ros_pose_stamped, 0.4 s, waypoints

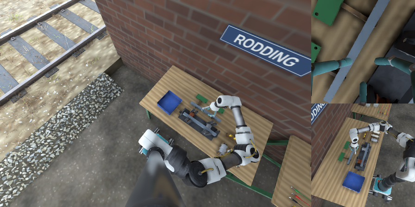R 580 -197 104, 1 0 -100, -100 0 -1, 55, tips 0 -32 199, 29 17 200, -31 18 200. Base. Camera 25 26 1119, 28 22 -93, 61 -79 -1
pose: {position: {x: 0.5798, y: -0.1969, z: 0.1042}, orientation: {x: -0.707, y: 0.707, z: -0.002, w: 0.002}}
gripper: {position: 0.0552}
thumb: {thumb_x: 0.0000, thumb_y: -0.0322, thumb_z: 0.1994}
index: {index_x: 0.0288, index_y: 0.0169, index_z: 0.1995}
middle: {middle_x: -0.0314, middle_y: 0.0182, middle_z: 0.2000}
base: {forward: 0.0000, left: 0.0000, turn_left: 0.000}

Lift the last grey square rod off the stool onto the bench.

pose: {position: {x: 0.4263, y: -0.1971, z: 0.1351}, orientation: {x: -0.707, y: 0.707, z: 0.000, w: 0.000}}
gripper: {position: 0.0518}
thumb: {thumb_x: 0.0000, thumb_y: -0.0329, thumb_z: 0.1998}
index: {index_x: 0.0283, index_y: 0.0167, index_z: 0.1995}
middle: {middle_x: -0.0286, middle_y: 0.0168, middle_z: 0.1999}
base: {forward: 0.0000, left: 0.0001, turn_left: 0.000}
